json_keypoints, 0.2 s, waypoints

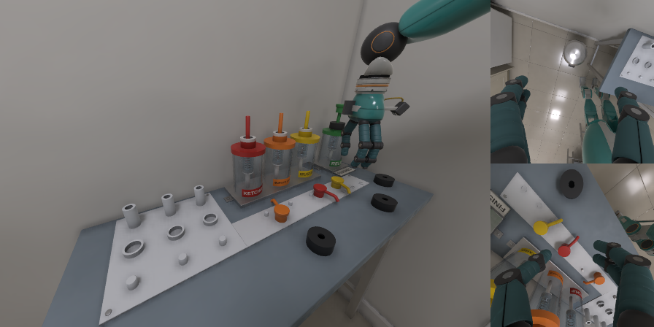R 259 -535 141, -1 1 -100, -63 77 1, 63, tips 0 -41 146, 12 40 147, -12 39 146. L 490 290 368, 0 0 -100, 0 -100 0, 126, tips 0 75 145, 12 -74 147, -12 -74 147. Base. Head -45 24. Camera 173 -65 293, 65 -64 -41, -70 -71 0
{"right": {"points": [260.0, -536.2, 261.3, 285.5, -567.1, 140.8, 232.8, -502.9, 141.9], "thumb": [0.0, -40.7, 145.5], "index": [11.5, 39.6, 146.6], "middle": [-11.5, 39.5, 146.3]}, "left": {"points": [489.8, 289.9, 488.3, 489.7, 216.9, 368.3, 489.6, 363.0, 368.3], "thumb": [0.0, 75.1, 145.4], "index": [11.5, -74.1, 146.5], "middle": [-11.5, -74.1, 146.5]}, "base": [0.0, 0.0, 0.000], "head": [-0.779, 0.418]}

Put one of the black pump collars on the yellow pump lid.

{"right": {"points": [220.6, -564.8, 237.3, 246.9, -595.5, 116.8, 191.0, -533.2, 117.8], "thumb": [0.0, -41.0, 145.5], "index": [11.5, 40.0, 146.6], "middle": [-11.5, 39.9, 146.4]}, "left": {"points": [489.6, 289.8, 489.2, 489.6, 216.8, 369.1, 489.5, 362.9, 369.3]}, "base": [-0.1, -0.1, 0.000], "head": [-0.777, 0.419]}
